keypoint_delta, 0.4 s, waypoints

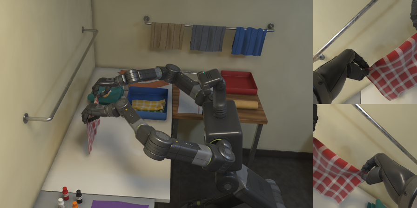R -284 988 1562, -53 85 -4, -84 -53 -7, 0, tips 16 39 123, 21 53 125, 4 53 125, -13 51 121, -28 50 109. L -296 988 1340, -52 85 10, 83 53 -17, 0, tips 15 -37 124, 21 -52 126, 4 -52 125, -13 -48 120, -28 -49 109. Base. Camera 1246, 2 55 83, 100 -4 0

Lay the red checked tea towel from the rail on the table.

R574589496504502500496497500t501511496i499494498m500496498r500500500l500500500 L573589496t501488496i499510496m500503499r500500500l500500500 B500500500
